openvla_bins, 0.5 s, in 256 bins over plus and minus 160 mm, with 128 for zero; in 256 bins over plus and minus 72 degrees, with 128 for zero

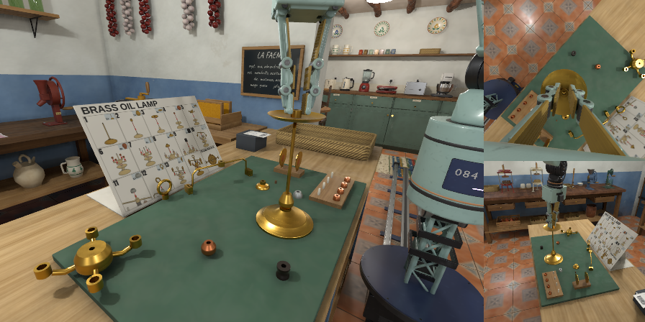R 114 -119 476, -3 98 21, -100 -3 -2, 21. Camera 355, 3 -94 -35

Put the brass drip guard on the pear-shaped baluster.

128 135 131 128 128 128 19
